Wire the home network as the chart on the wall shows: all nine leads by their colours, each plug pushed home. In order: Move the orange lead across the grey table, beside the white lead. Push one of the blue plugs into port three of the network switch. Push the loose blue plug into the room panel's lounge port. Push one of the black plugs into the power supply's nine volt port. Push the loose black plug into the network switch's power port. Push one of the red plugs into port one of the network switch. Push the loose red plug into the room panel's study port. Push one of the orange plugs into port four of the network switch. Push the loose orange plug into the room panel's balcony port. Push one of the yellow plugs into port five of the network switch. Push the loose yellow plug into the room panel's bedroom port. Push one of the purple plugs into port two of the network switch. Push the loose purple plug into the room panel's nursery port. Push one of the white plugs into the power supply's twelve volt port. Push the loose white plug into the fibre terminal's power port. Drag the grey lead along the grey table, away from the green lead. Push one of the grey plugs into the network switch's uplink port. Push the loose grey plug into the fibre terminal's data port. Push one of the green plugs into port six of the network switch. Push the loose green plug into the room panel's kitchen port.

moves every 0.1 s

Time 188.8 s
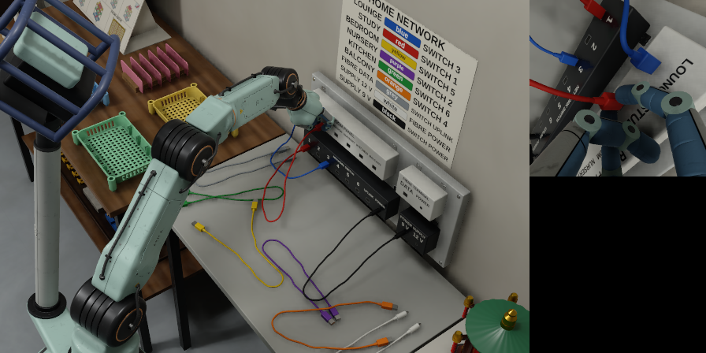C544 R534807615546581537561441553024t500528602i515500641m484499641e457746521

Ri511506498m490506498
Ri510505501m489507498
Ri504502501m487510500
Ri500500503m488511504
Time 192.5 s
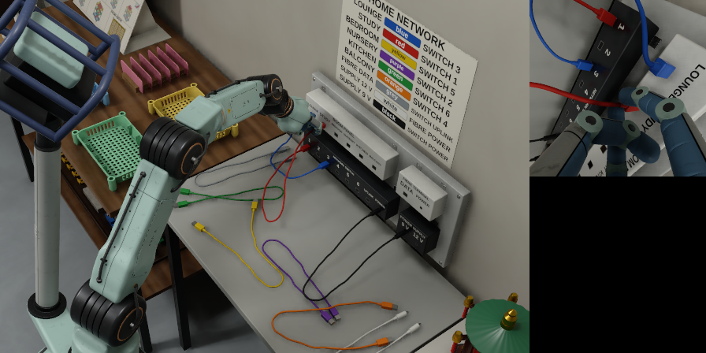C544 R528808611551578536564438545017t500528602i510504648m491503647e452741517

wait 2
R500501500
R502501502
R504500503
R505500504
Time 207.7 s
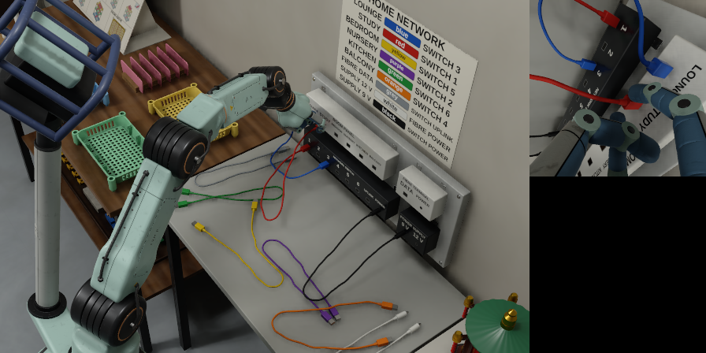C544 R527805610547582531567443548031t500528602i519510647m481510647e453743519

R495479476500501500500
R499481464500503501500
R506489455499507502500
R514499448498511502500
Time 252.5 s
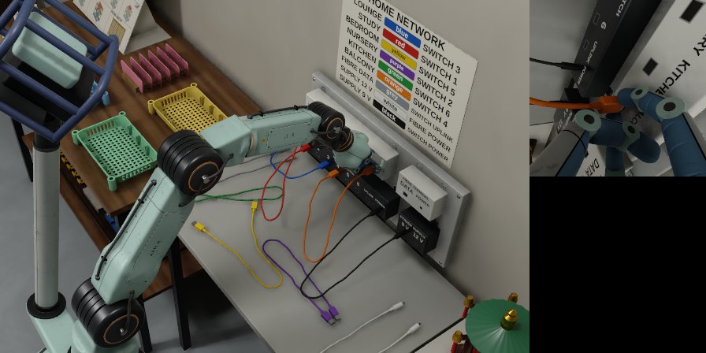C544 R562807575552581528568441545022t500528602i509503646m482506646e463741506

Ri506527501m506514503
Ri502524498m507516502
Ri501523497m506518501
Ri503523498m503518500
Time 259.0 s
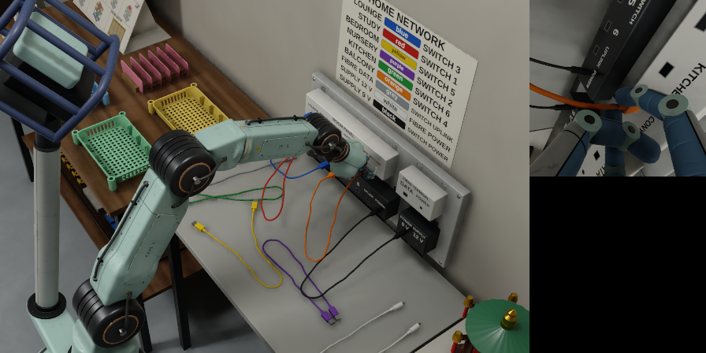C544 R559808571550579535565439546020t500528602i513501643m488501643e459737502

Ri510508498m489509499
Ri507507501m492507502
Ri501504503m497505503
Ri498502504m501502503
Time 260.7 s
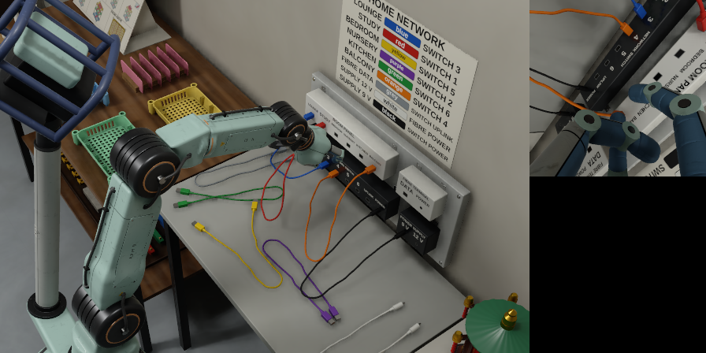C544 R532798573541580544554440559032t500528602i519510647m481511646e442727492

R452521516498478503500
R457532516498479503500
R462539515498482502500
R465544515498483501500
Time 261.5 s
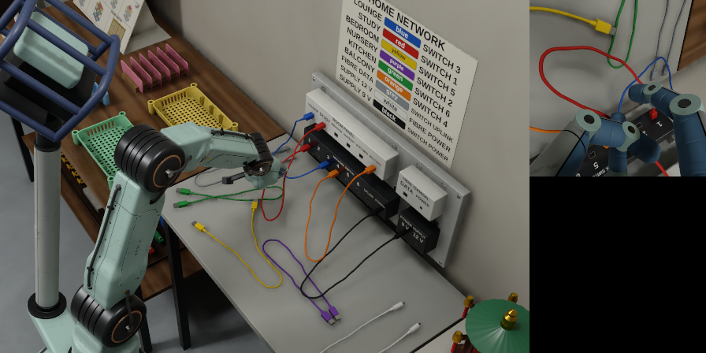C544 R498831586511584553517446583032t500528602i519510647m481511646e446730498

R479541510499492501500
R485538507499495500500
R491529505500497500500
R496520502
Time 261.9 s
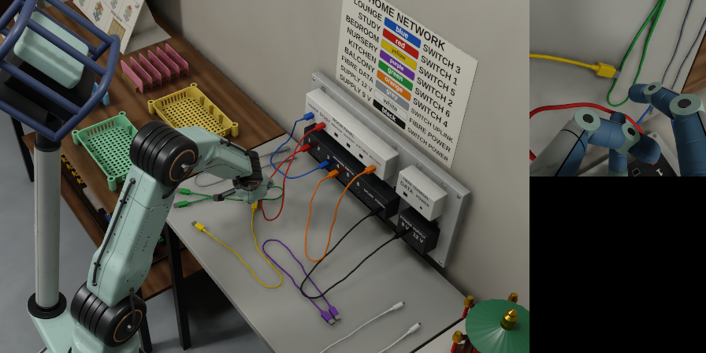C544 R491846590506585552510447584032t500528602i519510647m481511646e450735506

R499510500
hold
hold
R500500500
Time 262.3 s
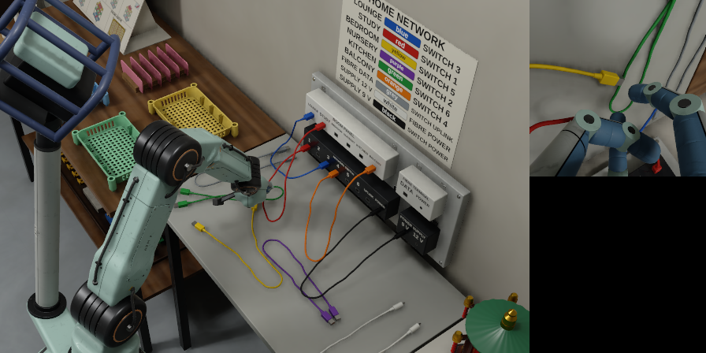C544 R490850590506585553509447584032t500528602i519510647m481511646e451736508

hold
R500501500
R500507500498501500500
R501515499496501500500
R501520500495501501500
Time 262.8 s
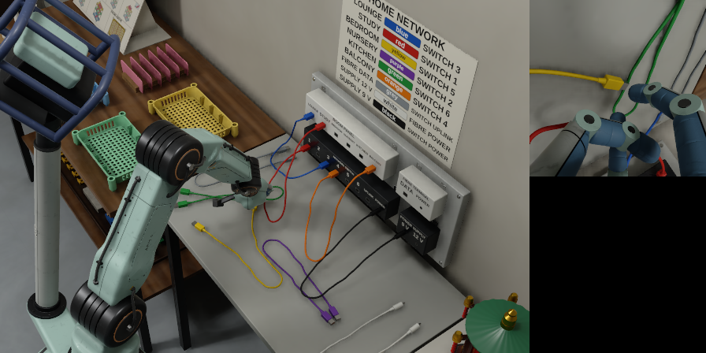C544 R490853590506586550510449586032t500528602i519510647m481511646e453737510

R500522500495501501500
R500519499
R500514499
R500507499
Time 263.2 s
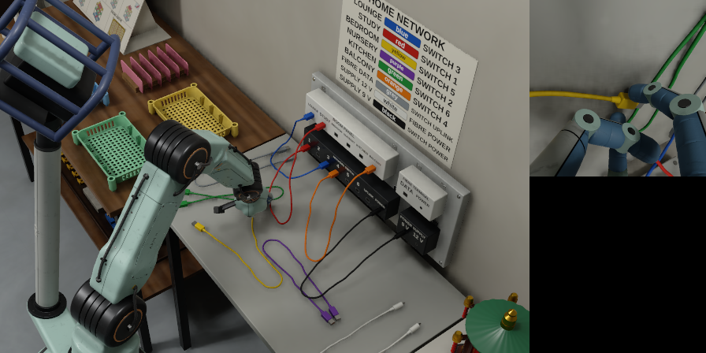C544 R491861590506588546512453588032t500529602i519510647m481511646e456741514

hold
hold
Ri499500500
Ri491496500m508495500
Ri480489491m519489492
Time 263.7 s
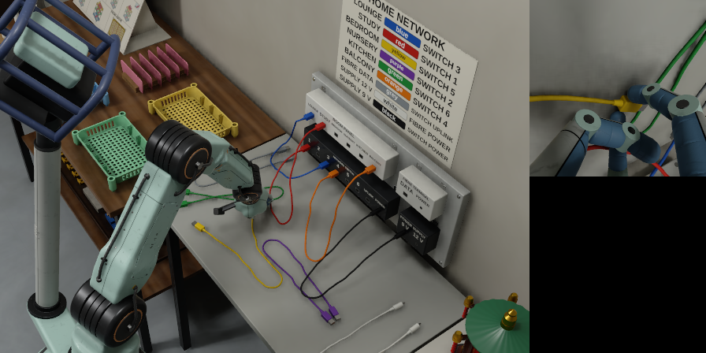C544 R491862590506588546511453588027t500528602i515510647m484509647e456741514

Ri479488488m519489491
Ri481488487m521488486
Ri482492488m523492485
Ri482496490m522494486
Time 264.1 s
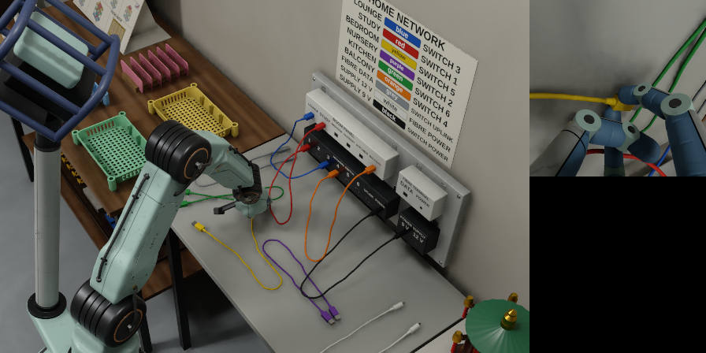C544 R491862590506588547511453588020t500528602i513501644m488500643e456741514

Rm521497488
hold
Rm520498489
hold
hold
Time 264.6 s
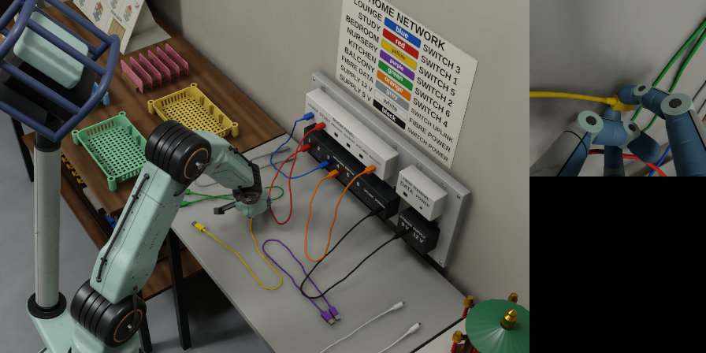C544 R491862590506588547511453588020t500528602i513502644m488500643e456741514

R499491498499501500500
R498479496499503500500
R497467493499506500500
R498460489499508500500
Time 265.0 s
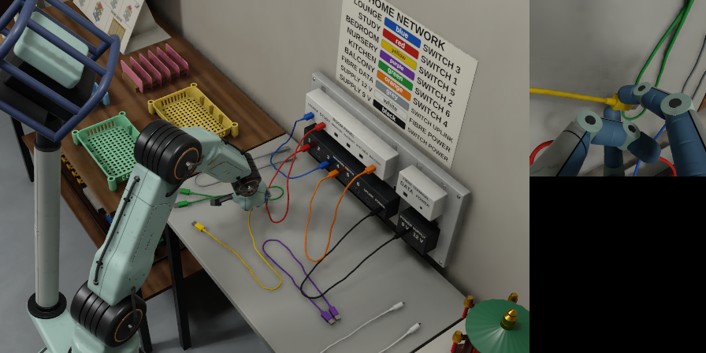C544 R490851587509589545517454587020t500528602i513501644m488500643e451736509

R502455484499511500500
R506455481499513500500
R511457477499516500500
R518461475500519500500
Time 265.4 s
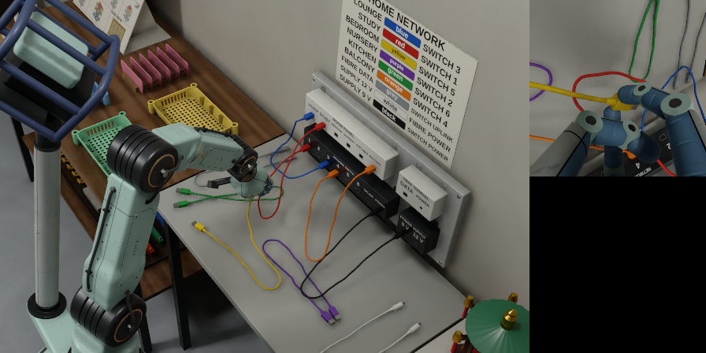C544 R493832578518589541535455582020t500528602i513501644m488500643e442728496

R527469474500523500500
R535477477500524500500
R542489487501523499500
R547500498501520499500
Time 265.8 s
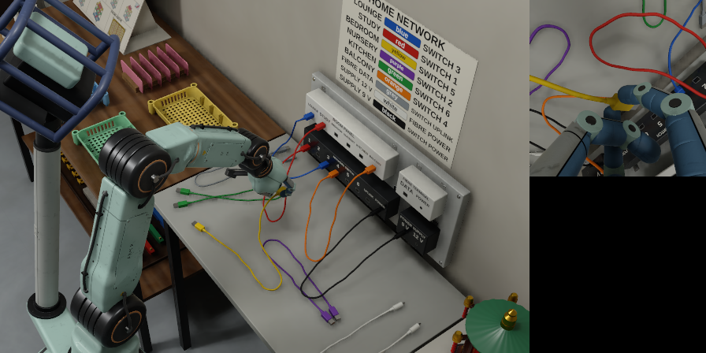C544 R509824570531589534560454565020t500528602i513501644m488500643e439726491

R547509509500515499500
R545515517500511499500
R542518523500508499500
R540520526500505499500
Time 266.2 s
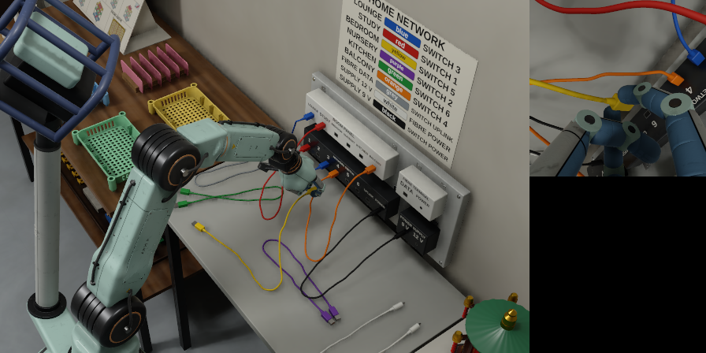C544 R529830577537589528569454555020t500528602i513501644m488500643e451734503

R535519526500503499500
R530517524
R523514519
R516510514
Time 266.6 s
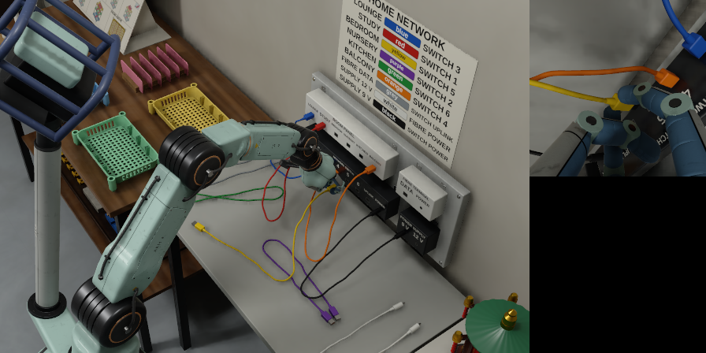C544 R541836586537589527570454554020t500528602i513501644m488500643e462744513

R508505507
R502502502
hold
hold
R500500501
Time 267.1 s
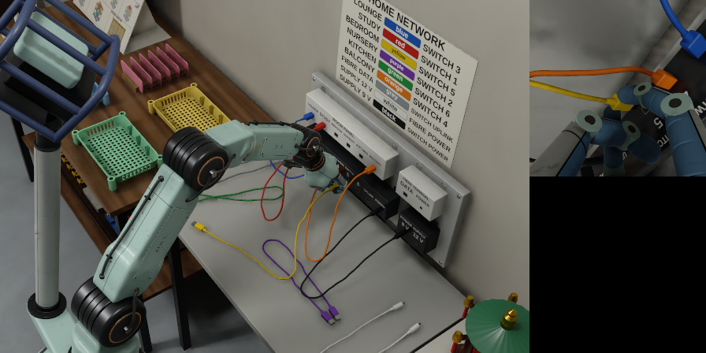C544 R543837587538588528570453554020t500528602i513501644m488500643e464746515

R502499502501500499500
R503499502502501498500
R504499502502501498500
R504499503502500498500
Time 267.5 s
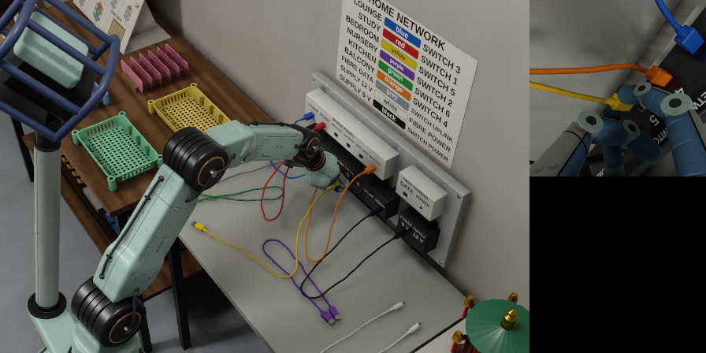C544 R544837588540587529569450552020t500528602i513501644m488500643e464746515

R504499503
R504500503
R504500503
R504501503501500499500
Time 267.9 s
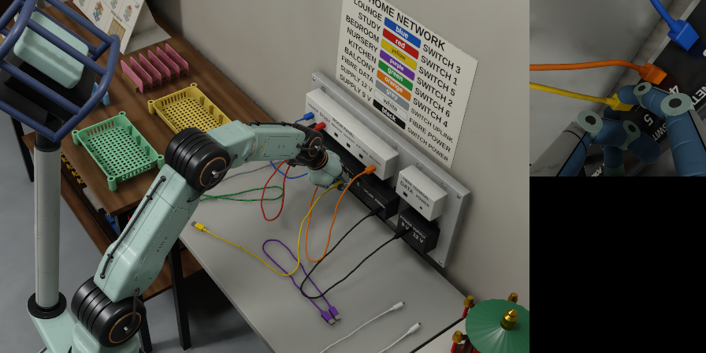C544 R546837590541586530569449552020t500528602i513501644m488500643e465747515

R504500502504500495500
R504500502506500492500
R504500503
R504500504501500498500
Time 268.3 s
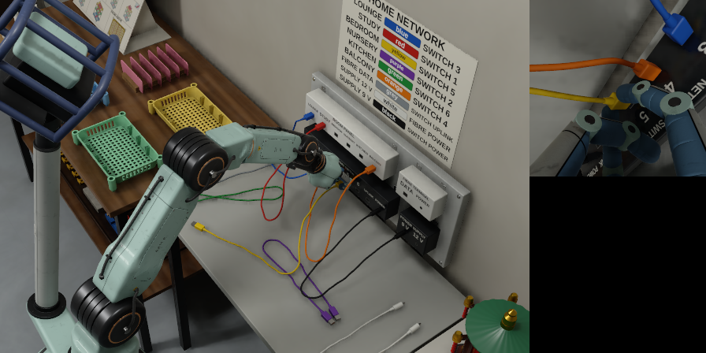C544 R547836590547581535565441549020t500528602i514499643m489497642e464746515

R505500504
R506500504
R506501505
R507501505
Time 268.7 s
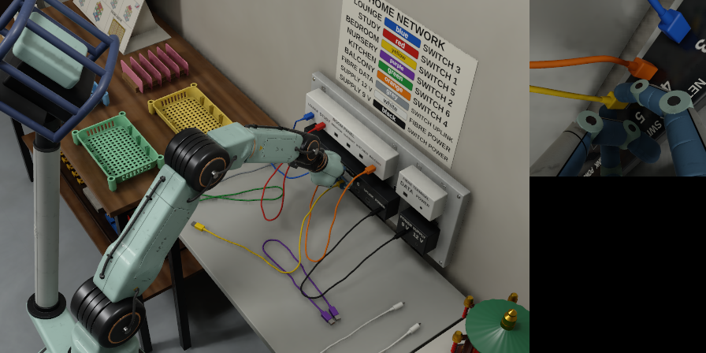C544 R549836592547581535565441549021t500528602i514496642m489494640e465747515

R507501505
R508501505
R508501506
R507502506
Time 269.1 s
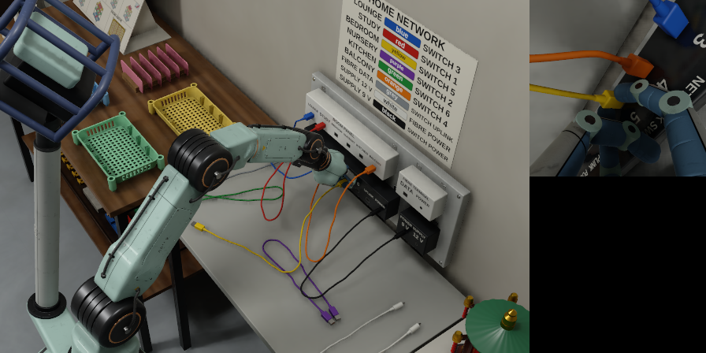C544 R551836593547581535565441549021t500528602i514497643m489493640e466748516

R506500505
R507501506
hold
hold
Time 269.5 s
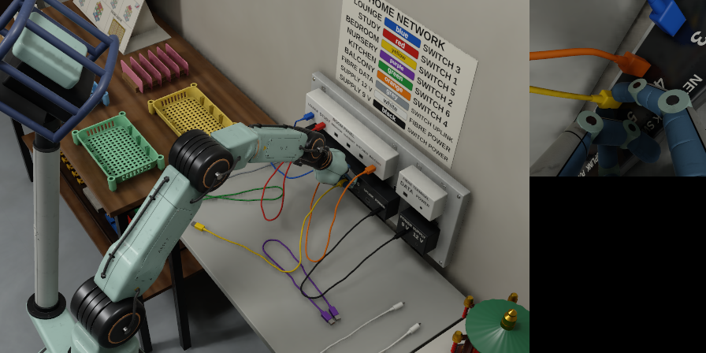C544 R551836593547581535565441549023t500528602i514494641m489491639e466749517

R505501504
hold
R504502504
R501502502
R498502499
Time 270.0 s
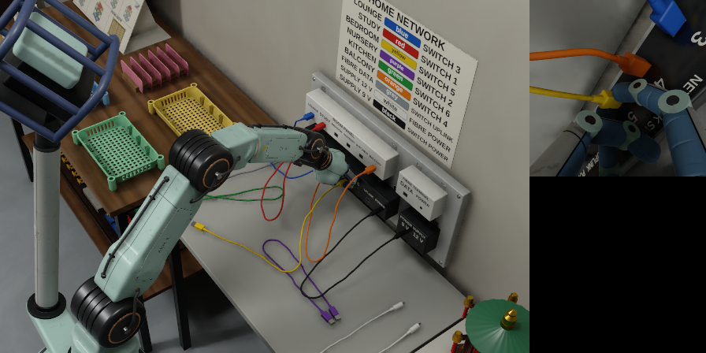C544 R551836593548581535564441549022t500528602i514495642m489492640e466749517

R495502497
R494502497
R496502498
hold
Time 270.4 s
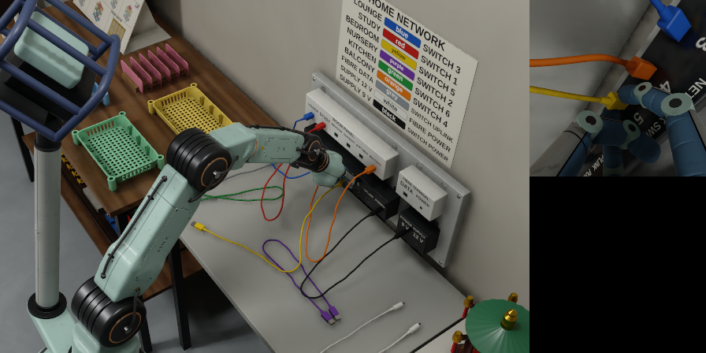C544 R550837592548581535564441548020t500528602i514502644m489498642e465748516

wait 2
Ri511507499m490506499
Ri510506498
Ri511506498m489506498
Ri508505500m488507500
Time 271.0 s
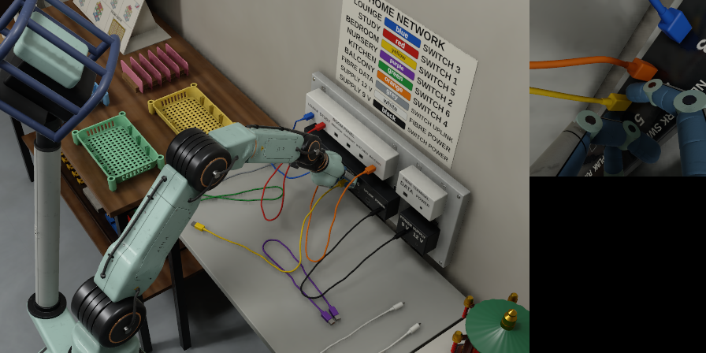C544 R549837592548581535564441549031t500528602i522507642m481504641e465748516

Ri500503502m497505503
Ri496502504m502504505
Ri494501503m506502504
Ri494500502m505501503
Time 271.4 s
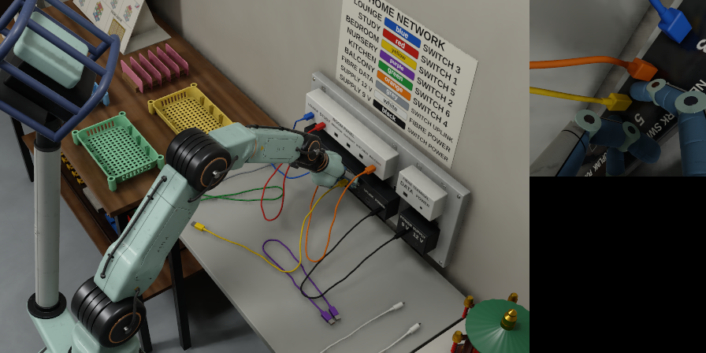C544 R549837592548581535564441549034t500528602i521510646m478509645e465748516

R500500500i493501502m506502503
Ri492501502m507504503
Ri493502502m507505503
Ri496502501m505506502
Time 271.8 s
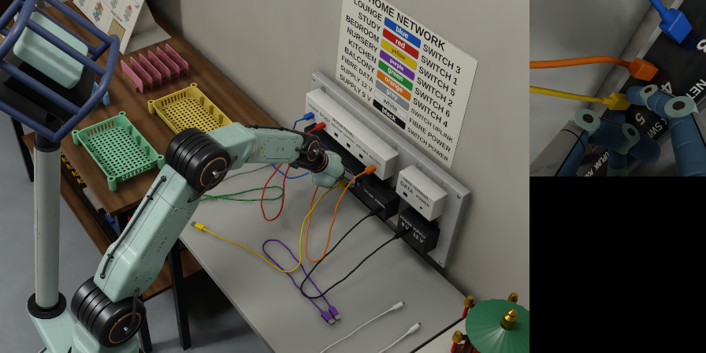C544 R549837592548581535565441549027t500528602i515510648m485509648e465747516

R500499501i501503499m500507500
R497491499i506503497m496508497
R493480496i512504498m491509498
R490476494i507500498m489506497
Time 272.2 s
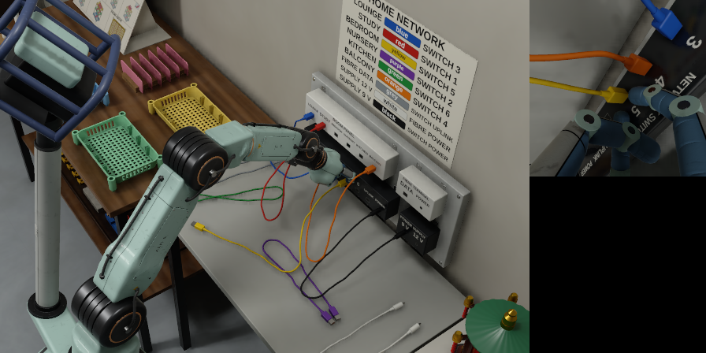C544 R548834591548581535565441548030t500528602i516512646m485514647e463745514

R493486497i501499500m495498499
Ri496498500m501495500
Rm504494502
Rm504496501
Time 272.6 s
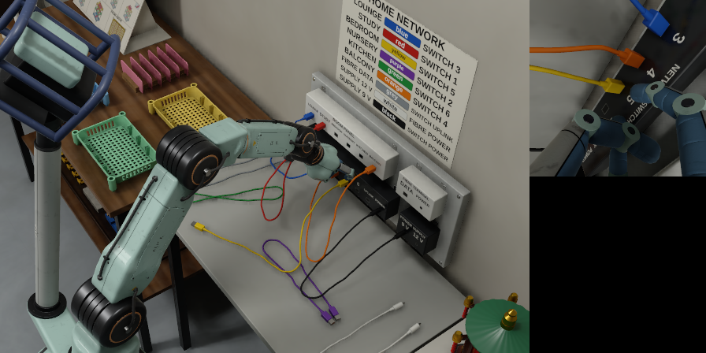C544 R546829590548581535564441549034t500528602i519511646m479513646e461743512

Ri499499501
R495490498m502499500
R489477495
R482463492500497500500
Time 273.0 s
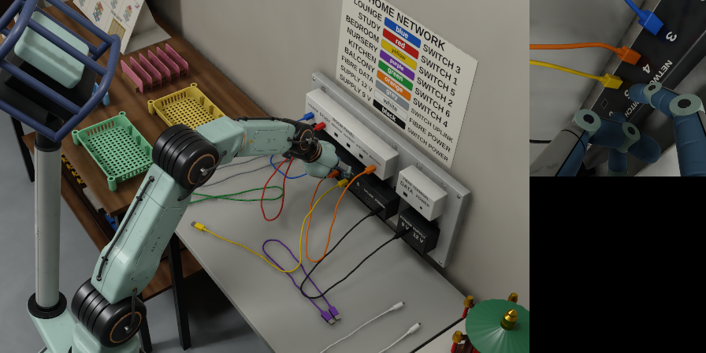C544 R543825589548581535564441549032t500528602i519510647m481511647e458740510

R476453490500494500500
R469452488499489501500
R463457487498483502500
R460469487497477503500
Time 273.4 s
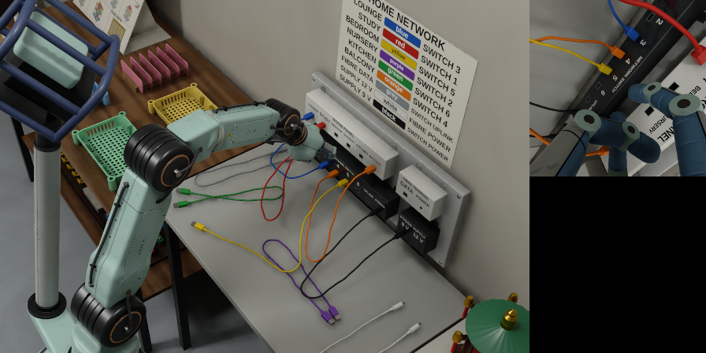C544 R532807585543581540558441557031t500528602i519510647m482510647e447731498

R459480488495474504500
R461490490494473505500
R461496491493471504500
R463499491493471503500
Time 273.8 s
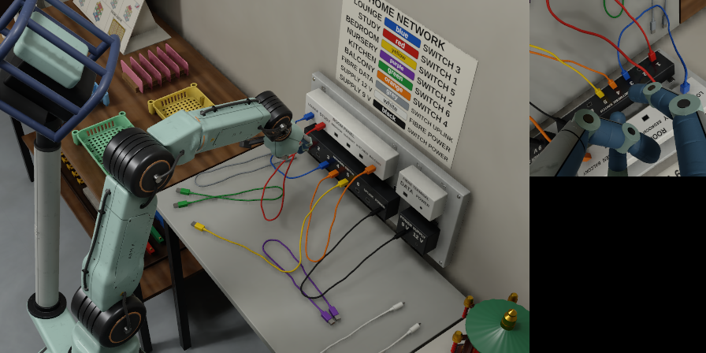C544 R511799580519587547530450581031t500529602i519510647m482510647e440727491

R464502492494472502500
R464506493496471502500
R465510494497471502500
R466516495499471501500
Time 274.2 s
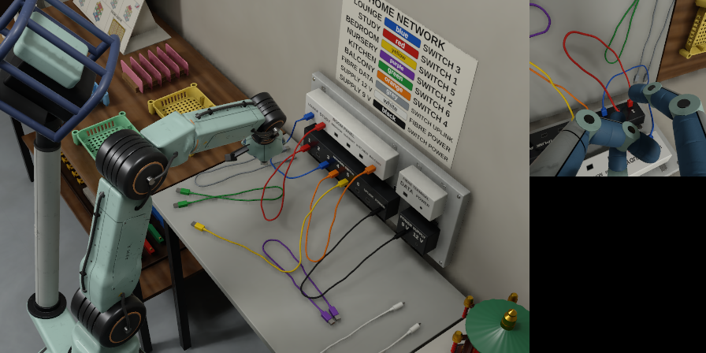C544 R495802576497590544493456589031t500528602i519510647m482510647e438726489

R466522495502471501500
R466527494503471502500
R466533495504472503500
R467539496504473503500
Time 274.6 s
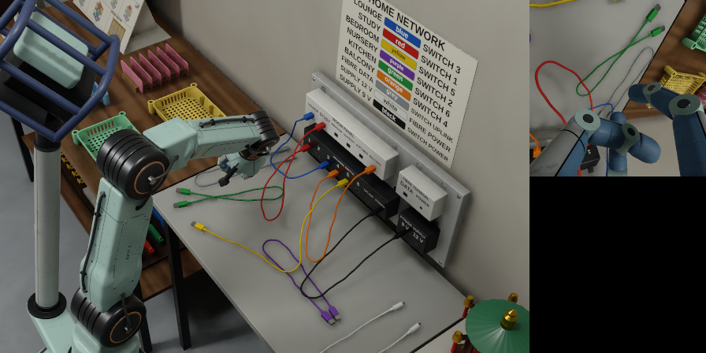C544 R479813574477587543457452576031t500528602i519510647m482510647e439726490

R467545496503472503500
R468548497502474503500
R470551498501477502500
R474547498501483501500
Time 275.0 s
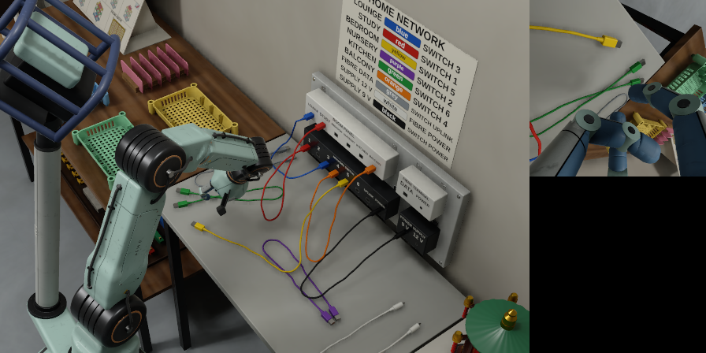C544 R465834573459585533434447553031t500528602i519510647m482510647e446730499

R479540498500489500500
R486532498500494500500
R493524499
R497514499
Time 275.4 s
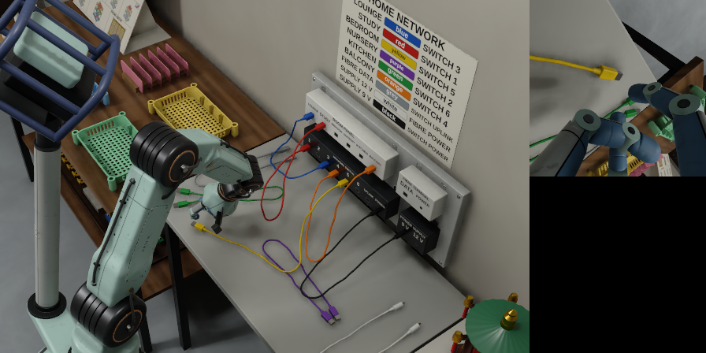C544 R458849572455585529429447546031t500528602i519510647m482510647e451735506

hold
R500501500
hold
hold
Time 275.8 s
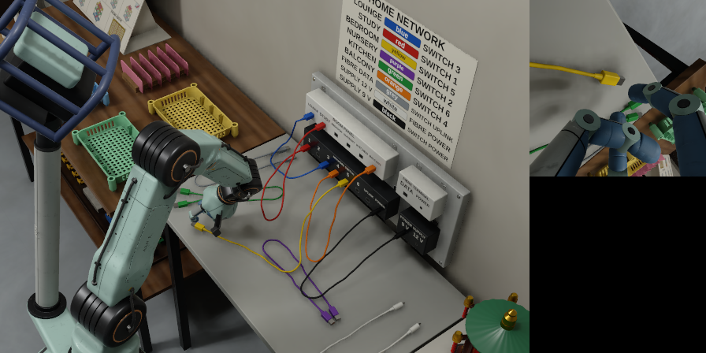C544 R458850572455585529429447546031t500529602i519510647m482510647e451735506

R500505500
R501512500
R502519500
R501523500500499500500
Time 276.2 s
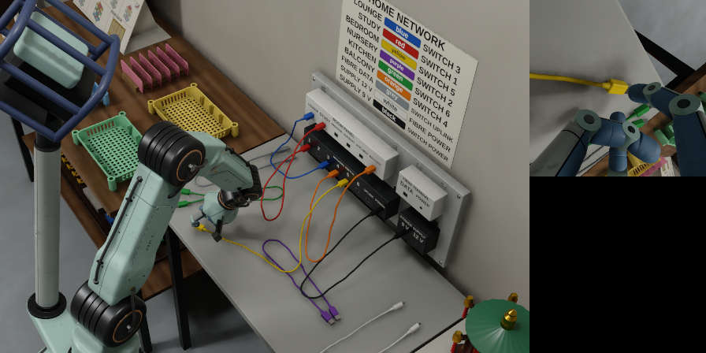C544 R459856572455585529429447546031t500528602i519510647m482510647e453737509

R501521500
R500515500
R500508500
R500503500
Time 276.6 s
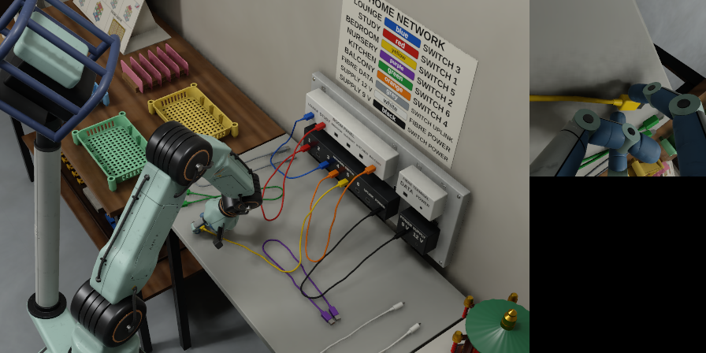C544 R459862572455585528428447545031t500529602i519510647m482510647e456740512

R500501500
hold
Ri497499500m503498500
Ri481489491m519489492
Ri480489490m519489491
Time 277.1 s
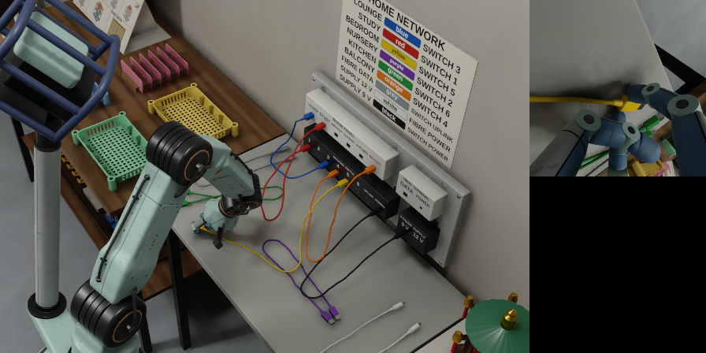C544 R459862572455585528428447545029t500528602i517510647m483510647e456740513

Ri479488487m520489488
Ri478491485m522490485
Ri478493486m522492486
Ri478495487m522494486
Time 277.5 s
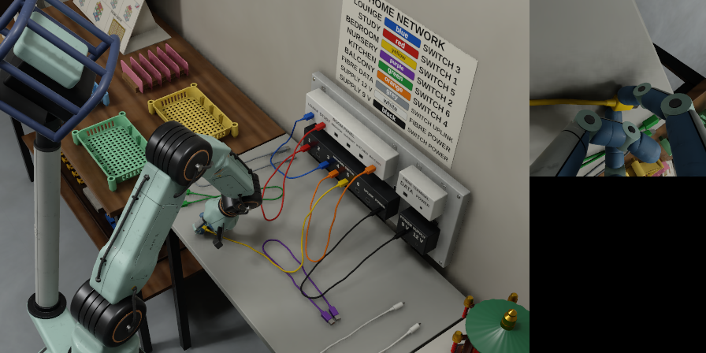C544 R458862572455585528428447545020t500528602i513501643m488502644e456740512

Ri478497488m522495487
hold
hold
R502490499499504498500
R503477498498509497500
